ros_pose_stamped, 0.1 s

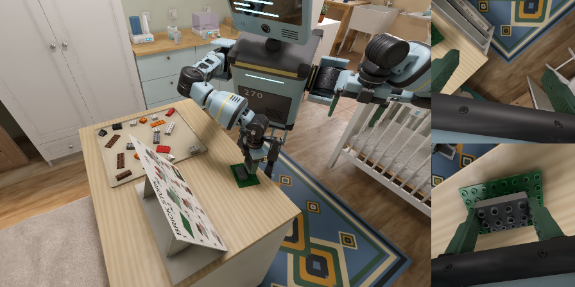R 423 65 900, 0 0 -100, 75 66 0, 63. L 338 340 1185, 0 0 -100, 0 100 0, 110. Base. Camera 1048 201 1583, -67 -32 -67, -45 89 2
right_pose: {position: {x: 0.4226, y: 0.0654, z: 0.9002}, orientation: {x: -0.412, y: -0.911, z: 0.001, w: 0.001}}
right_gripper: {position: 0.0625}
left_pose: {position: {x: 0.3384, y: 0.3397, z: 1.1854}, orientation: {x: 0.000, y: 1.000, z: -0.001, w: 0.001}}
left_gripper: {position: 0.1100}
base: {forward: 0.0000, left: 0.0000, turn_left: 0.000}

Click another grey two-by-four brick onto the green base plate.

right_pose: {position: {x: 0.4225, y: 0.0641, z: 0.8972}, orientation: {x: -0.412, y: -0.911, z: 0.000, w: 0.000}}
right_gripper: {position: 0.0527}
base: {forward: -0.0001, left: 0.0000, turn_left: 0.000}
